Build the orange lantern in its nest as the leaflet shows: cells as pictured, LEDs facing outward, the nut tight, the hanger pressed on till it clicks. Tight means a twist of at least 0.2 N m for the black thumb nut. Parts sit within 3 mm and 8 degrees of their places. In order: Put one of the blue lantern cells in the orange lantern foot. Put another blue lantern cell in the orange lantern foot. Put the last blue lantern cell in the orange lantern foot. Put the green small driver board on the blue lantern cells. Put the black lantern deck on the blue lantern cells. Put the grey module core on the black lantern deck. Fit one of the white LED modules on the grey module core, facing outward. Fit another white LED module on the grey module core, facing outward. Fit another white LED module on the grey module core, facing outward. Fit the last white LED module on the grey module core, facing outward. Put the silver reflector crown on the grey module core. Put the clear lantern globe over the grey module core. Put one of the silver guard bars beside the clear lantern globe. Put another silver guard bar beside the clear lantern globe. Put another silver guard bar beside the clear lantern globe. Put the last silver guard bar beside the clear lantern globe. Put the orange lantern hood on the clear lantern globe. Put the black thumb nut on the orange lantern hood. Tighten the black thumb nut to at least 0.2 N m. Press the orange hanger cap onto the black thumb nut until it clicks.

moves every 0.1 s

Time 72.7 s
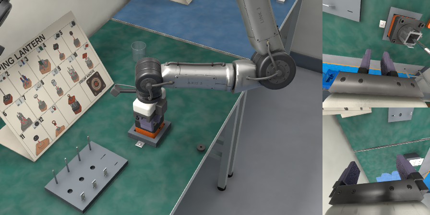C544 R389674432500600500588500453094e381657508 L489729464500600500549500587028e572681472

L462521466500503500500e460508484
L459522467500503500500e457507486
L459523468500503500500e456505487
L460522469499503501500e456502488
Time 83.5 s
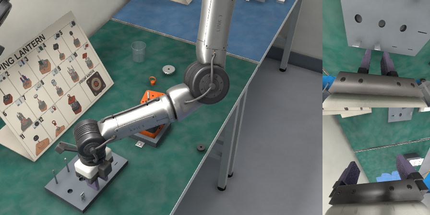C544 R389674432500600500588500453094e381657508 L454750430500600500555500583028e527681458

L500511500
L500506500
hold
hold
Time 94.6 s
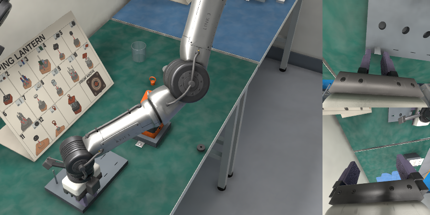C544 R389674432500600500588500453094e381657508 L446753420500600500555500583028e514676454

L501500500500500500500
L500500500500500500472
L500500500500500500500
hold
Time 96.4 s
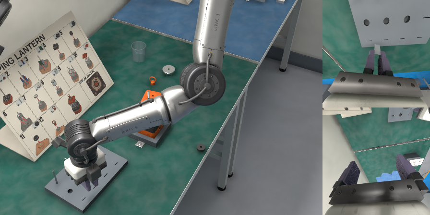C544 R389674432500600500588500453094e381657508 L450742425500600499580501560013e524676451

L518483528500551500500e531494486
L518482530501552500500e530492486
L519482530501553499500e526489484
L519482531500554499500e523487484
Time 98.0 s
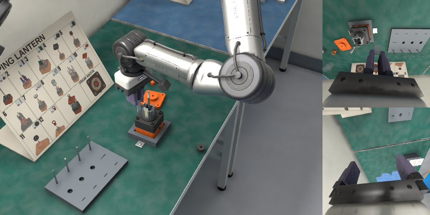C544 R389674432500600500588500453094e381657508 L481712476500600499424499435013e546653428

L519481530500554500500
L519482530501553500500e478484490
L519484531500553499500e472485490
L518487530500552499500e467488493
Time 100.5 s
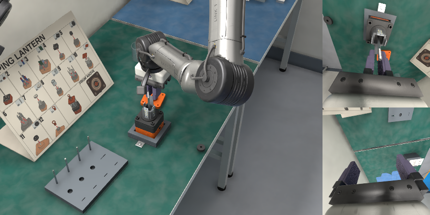C544 R389674432500600500588500453094e381657508 L493727496500600500412500547013e534656429

L500507500
L500514500
L500517500
L500514500
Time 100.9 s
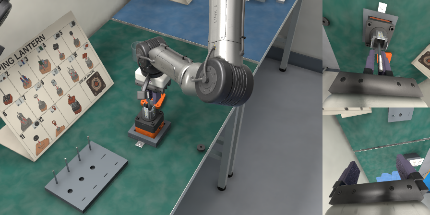C544 R389674432500600500588500453094e381657508 L493732496500600500412500547013e534658431

L500508500
hold
hold
L500502500500500500510
L500502500500500500507
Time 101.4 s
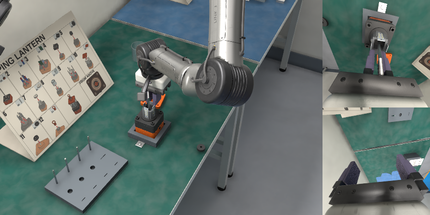C544 R389674432500600500588500453094e381657508 L493733496500600500412500547013e534659431

hold
hold
hold
hold
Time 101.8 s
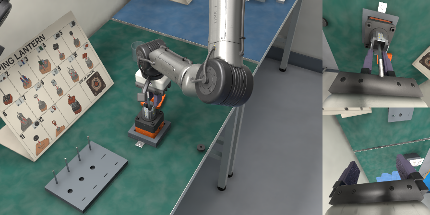C544 R389674432500600500588500453094e381657508 L493734496500600500412500547020e534659431

hold
hold
L500492500
L500484501500499500500
L501482505501494499500
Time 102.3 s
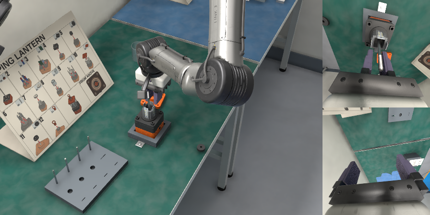C544 R389674432500600500588500453094e381657508 L493731496500600500412500547020e534658430

L502486511501488499500
L504494518501481498500
L505502524501475497540
L507510530501467495540
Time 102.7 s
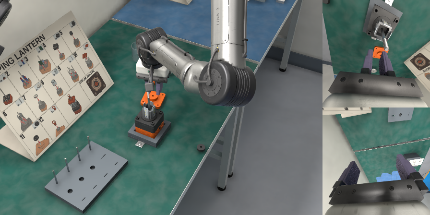C544 R389674432500600500588500453094e381657508 L494727503502600502403502523020e537664435

L508514536501460494540
L509516542500454493540
L510518546499451492534
L510518547498450491500
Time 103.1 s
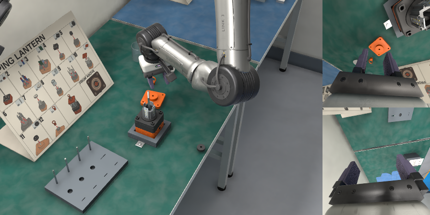C544 R389674432500600500588500453094e381657508 L497734519510599506409512461046e545679454

L510518547497450491500e520528557
L510518546495450490500e519523558
L509518546495450490500e519518560
L509518547494450489500e520514562
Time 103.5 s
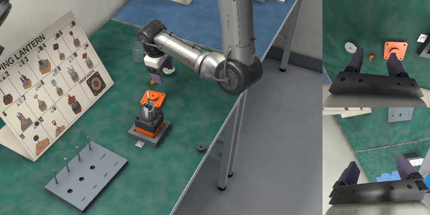C544 R389674432500600500588500453094e381657508 L501741539518598511460518410062e553689479

L510518546493451488500e518509562
L509517543492455489500e515505558
L508515539492459490500e512501552
L507512532493466491500e508499543
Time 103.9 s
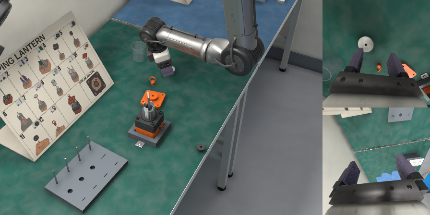C544 R389674432500600500588500453094e381657508 L504749557526595516525509404062e558692503

L506510525494473492500
L503510516496483495500
L502510509498491498500
L500506503499496500500
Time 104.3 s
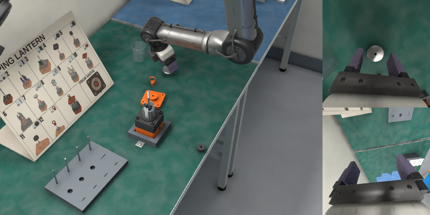C544 R389674432500600500588500453094e381657508 L506753565529594518551500414062e560691513

L500502500
hold
hold
L500506500
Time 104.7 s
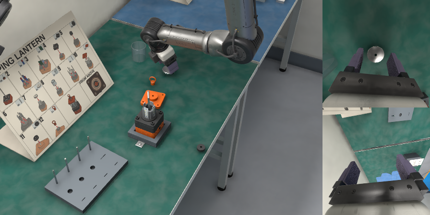C544 R389674432500600500588500453094e381657508 L506754565529594518553500415062e560691513

L500512500
L500514500501500499500
L500512500
L500507499
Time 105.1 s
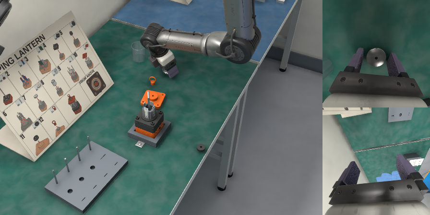C544 R389674432500600500588500453094e381657508 L506759565529594519553500415062e558691514

hold
L500500500
L500500500500501500479
hold
hold
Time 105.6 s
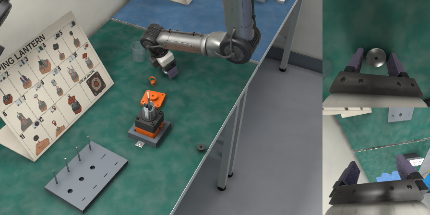C544 R389674432500600500588500453094e381657508 L506759565530594518552500415058e558691514

hold
hold
hold
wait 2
L500492500
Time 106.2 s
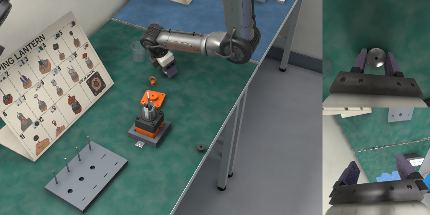C544 R389674432500600500588500453094e381657508 L506759565530594518552500415046e558691514

L499482498
L498471490
L496464481e507499486
L493461470e506500479
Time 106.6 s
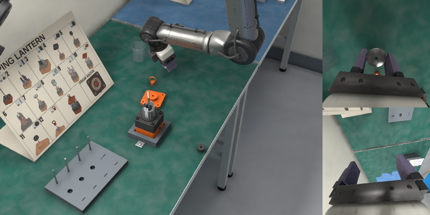C544 R389674432500600500588500453094e381657508 L505748561529594519552501415046e561691511

L491462462e504500476
L489466456e502500475
L489469453e500499473
L488472451499500500500e498499472
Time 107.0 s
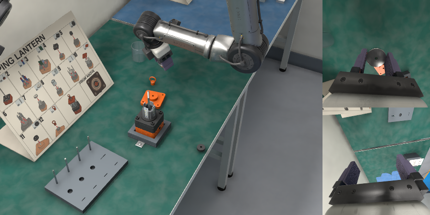C544 R389674432500600500588500453094e381657508 L501734543529594519552501415046e562690501

L488473450e496499472
L488474450e494498472
L488474449e490496461
L488475449e484492444
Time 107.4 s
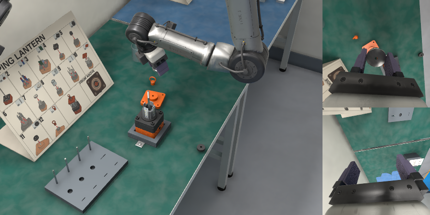C544 R389674432500600500588500453094e381657508 L497722523529594518552500415046e560689488

L488475449e481487436
L488475449e483482439
L488475450e486479446
L489482453e489476450
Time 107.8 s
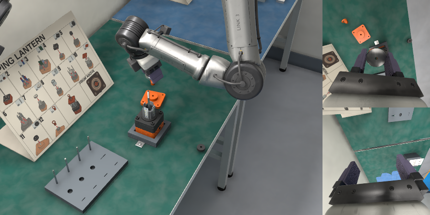C544 R389674432500600500588500453094e381657508 L492712502529594518552500415046e553683463

L490490458500499500500e491474454
L494502472e494478465
L497510487e496485478
L499509497e498493490
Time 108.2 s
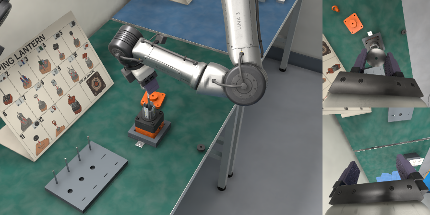C544 R389674432500600500588500453094e381657508 L490712489529594518553500415046e551674448

hold
L500500500
hold
hold
hold
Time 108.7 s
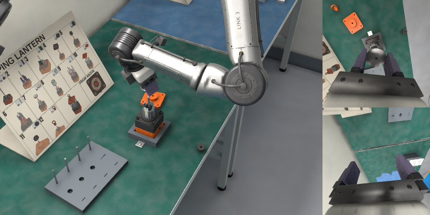C544 R389674432500600500588500453094e381657508 L490712489529594518553500415046e551673447

L500503500e498498497
L500505500e497496495
L500506500e497496494
L499506500e497496495
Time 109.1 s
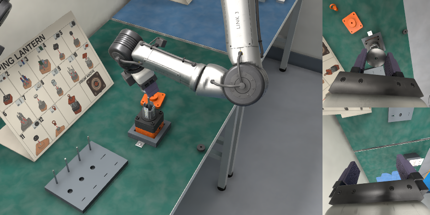C544 R389674432500600500588500453094e381657508 L489714489529594518553500415046e550672446

L500505500e498497497
hold
hold
hold
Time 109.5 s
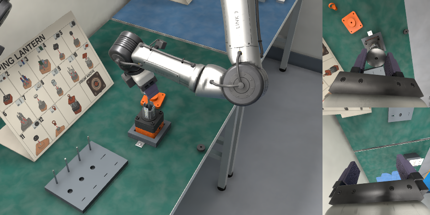C544 R389674432500600500588500453094e381657508 L489715489529594518553500415046e549671445

L500506500
L500513500
L500522500
L500526500
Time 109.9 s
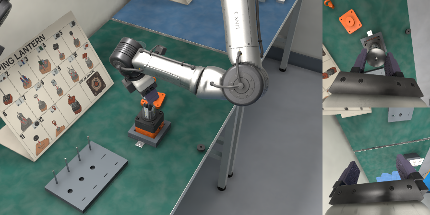C544 R389674432500600500588500453094e381657508 L489722489529594518553500415046e550672446

L500526500
L500523500
L500518500
L500513500
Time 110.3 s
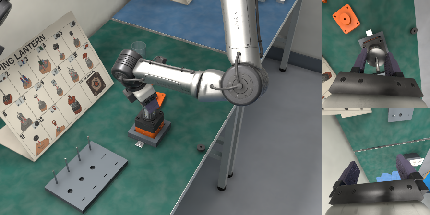C544 R389674432500600500588500453094e381657508 L489731489529594518553500415046e550674448

L500507500
hold
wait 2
L500501500500500500510
hold
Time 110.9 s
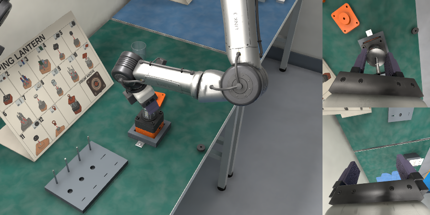C544 R389674432500600500588500453094e381657508 L489732489529594518553500415046e550674449

hold
hold
hold
hold
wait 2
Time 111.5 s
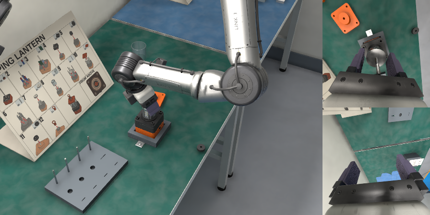C544 R389674432500600500588500453094e381657508 L489732489529594518553500415056e550675449

L500492500
L500482500
L500470500
L499461500500500500518e496491488
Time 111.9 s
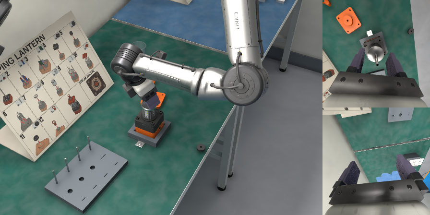C544 R389674432500600500588500453094e381657508 L489723489529594518553500415056e550673448

L499455504499499500500e488484479
L498456511498497500500e478480473
L497475528496492501500e470489484
L495497544495487501500e472509508
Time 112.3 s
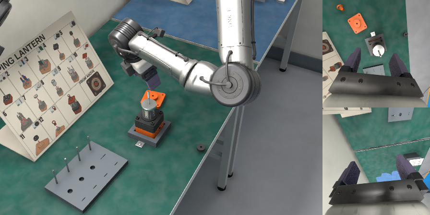C544 R389674432500600500588500453094e381657508 L488710497526595516559497420074e543667439

L495512554494485501500e478526529
L495518554494485502500e484531539
L495519552494485503500e487530542
L494519551494484503500e489527544
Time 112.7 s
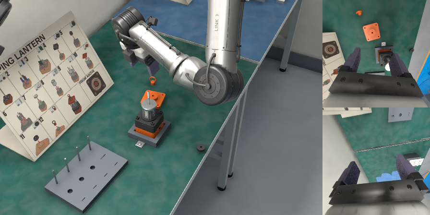C544 R389674432500600500588500453094e381657508 L486717519520597513576492435074e535679453

L494519552494484503500e490525546
L494519552495485503500
L494519551495485503500
L494518551495484504500
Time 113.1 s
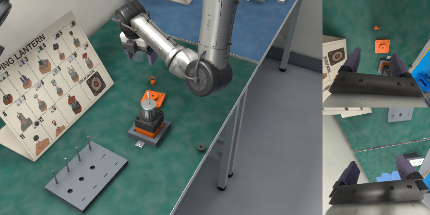C544 R389674432500600500588500453094e381657508 L483725540515599508589491454074e531688473

L495518552495484504500e496513549
L495519552496485504500e495510548
L494519551496485504500e496508549
L494518551497484504500e500505552
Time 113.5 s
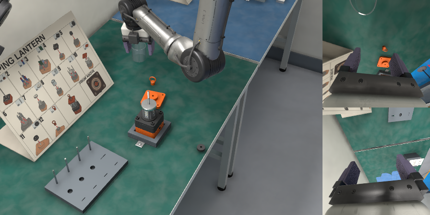C544 R389674432500600500588500453094e381657508 L481732559509600505596493473074e529693494

L495518551497484504500e504502554
L495518550497485504500e502499553
L495517546497487504500e499497546
L495514538498488504500e497496537
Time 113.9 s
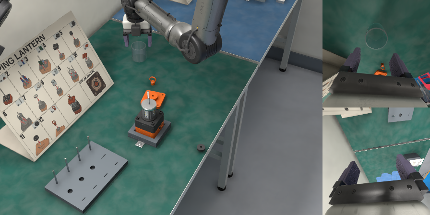C544 R389674432500600500588500453094e381657508 L478739579503600501600497495074e528693515

L497513525499492503500
L499511512500496502500
L500507504
L500503501500500500500
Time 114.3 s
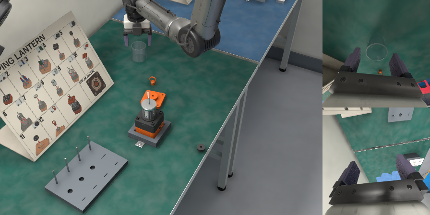C544 R389674432500600500588500453094e381657508 L477744586500600500600500503074e528692522

hold
hold
L501506499
L501511500
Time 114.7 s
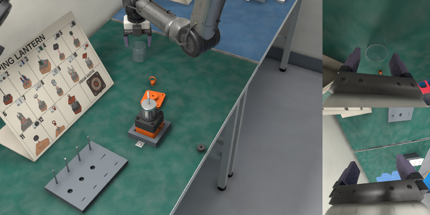C544 R389674432500600500588500453094e381657508 L477744587500600500600500503074e528692523

L501513500
L500511501
L500507500500499500500
hold
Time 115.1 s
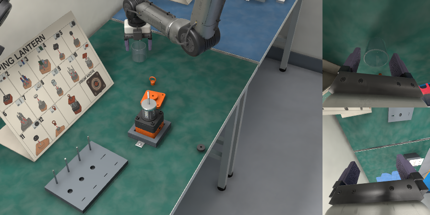C544 R389674432500600500588500453094e381657508 L477749587500600500600500503074e528692523

hold
L500500500500500500480
hold
hold
hold
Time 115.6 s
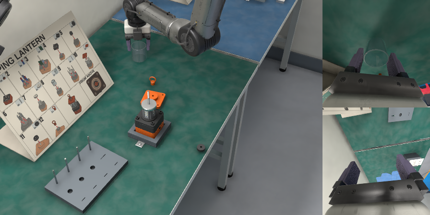C544 R389674432500600500588500453094e381657508 L477749587500600500600500503057e528692523

hold
hold
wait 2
L500493497
L501486492
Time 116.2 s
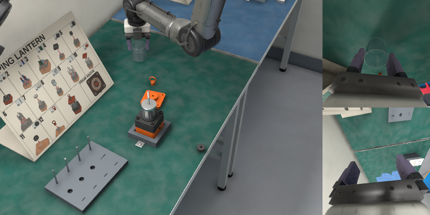C544 R389674432500600500588500453094e381657508 L477747586500600500600500503057e528692523

L502480479e506504479
L504478466e508505468
L505476455e512505461
L505474451e514503460
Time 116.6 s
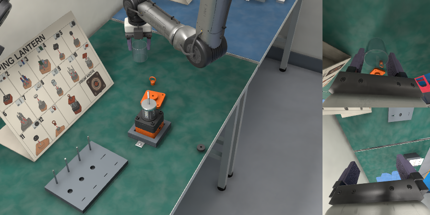C544 R389674432500600500588500453094e381657508 L479739574500600500600500503057e532694512

L505473450e514501460
L505472449e513499460
L506473449e512498461
L506473449e512496461
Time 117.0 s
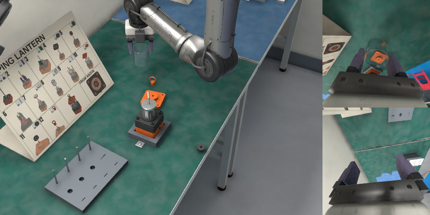C544 R389674432500600500588500453094e381657508 L482726551500600500600500503057e538693495

L505473449e512494462
L505472449e511492463
L505473449e511491463
L505473450e511489464
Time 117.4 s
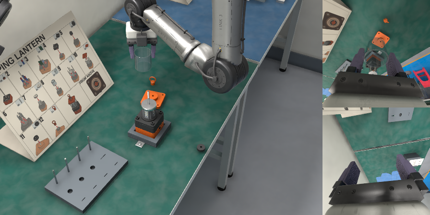C544 R389674432500600500588500453094e381657508 L484715530500600500600500503057e543690480

L505473450e512487464
L505472450e512485465
L505473450e512484465
L505473450e509479458
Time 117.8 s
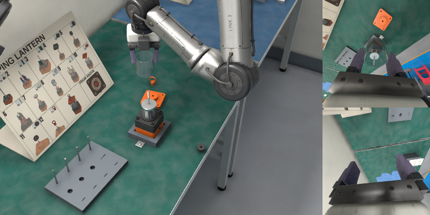C544 R389674432500600500588500453094e381657508 L487703509500600500600500503057e548684465

L505475449e504468445
L505480450e503458438
L504500460e510462452
L503521474e517477476
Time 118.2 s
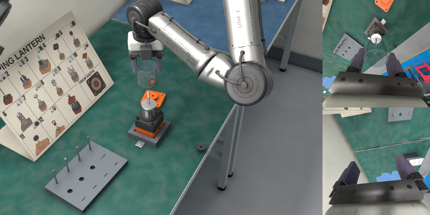C544 R389674432500600500588500453094e381657508 L489699491500600500600500503057e551670443

L502537488e518493496
L501541496e514502505
L500534500e508504507
L500523501e504503505
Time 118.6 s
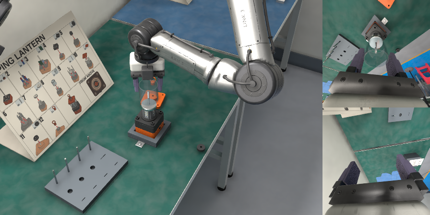C544 R389674432500600500588500453094e381657508 L489713489500600500600500504057e557669444

L500511500
L500504500
hold
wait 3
L500501500
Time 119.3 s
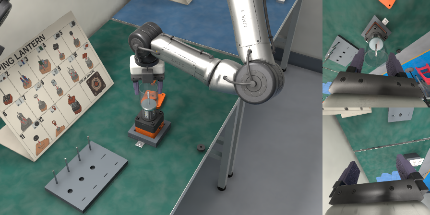C544 R389674432500600500588500453094e381657508 L489716489500600500600500503057e557669444

L499504500
L500506500
L500506501
L500504500
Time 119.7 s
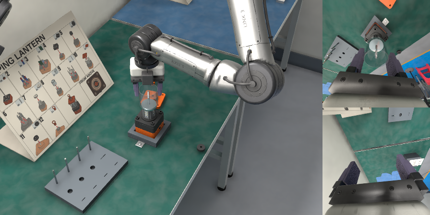C544 R389674432500600500588500453094e381657508 L489718489500600500600500503057e558669445

hold
hold
L500500500
L500501500
L500508500
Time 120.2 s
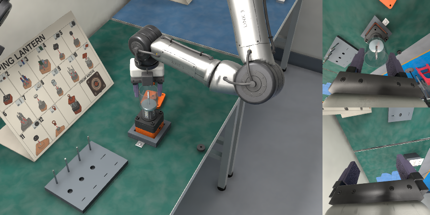C544 R389674432500600500588500453094e381657508 L489718489500600500600500503057e558670445

L500516500
L500522500
L500525500
L500522500
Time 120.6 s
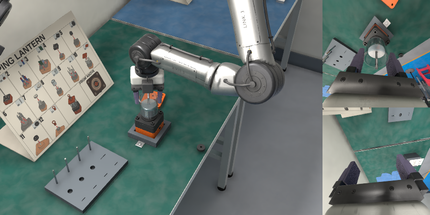C544 R389674432500600500588500453094e381657508 L489727489500600500600500503057e558671447

L500515500e500502502
L500507500e499500499
hold
hold
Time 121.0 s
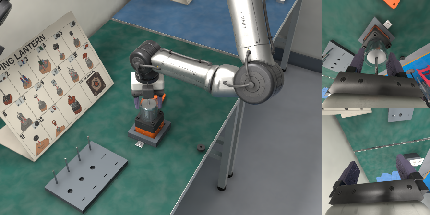C544 R389674432500600500588500453094e381657508 L489731489500600500600500503057e558672448

hold
L500500500500499500510
hold
L500500500500500500500
hold
